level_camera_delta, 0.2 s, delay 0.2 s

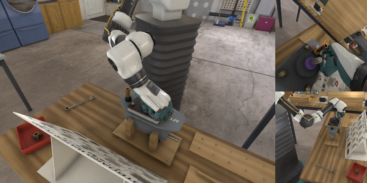R 64 372 352, 0 100 0, 91 0 -42, 2, tips 15 35 106, 18 61 108, 6 43 70, -9 40 63, -21 40 56. Base. Camera 562, 1 61 79, 100 -1 0

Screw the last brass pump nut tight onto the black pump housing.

R501501498500424500503t502499500i499502499m500500502r499500502l500500502 B500500500
